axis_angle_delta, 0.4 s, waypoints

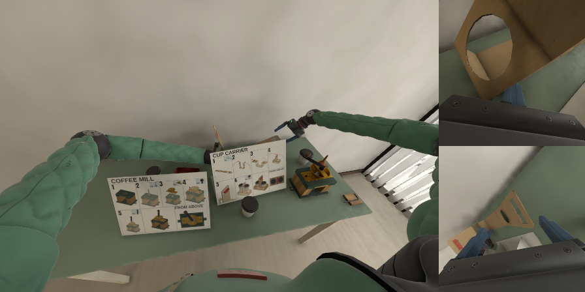R 821 -540 158, 22 58 -79, -32 -72 -61, 110. L 792 -125 17, 49 -44 -76, -67 -75 0, 0. Base. Camera 145 -19 795, 71 -10 -70, -14 -99 0

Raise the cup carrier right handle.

right position: -0.4 -1.0 -1.0; rotation: 0.68 -0.33 0.66 17.1
left position: 0.0 0.0 -0.3; rotation: 0.36 0.93 -0.02 0.3
base: 0.0 0.0 0.0
